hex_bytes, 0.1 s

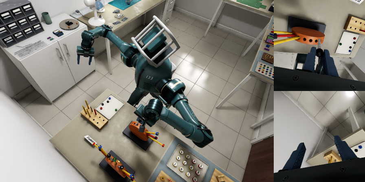R -336 796 809, -27 94 -21, 90 32 28, 67. L 70 756 344, -20 97 14, -78 -25 57, 17. Base. Camera 1036, 5 81 58, 100 -7 0

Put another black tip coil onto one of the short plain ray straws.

8008008008008008006347D27387A97CA80580FE5F800800800
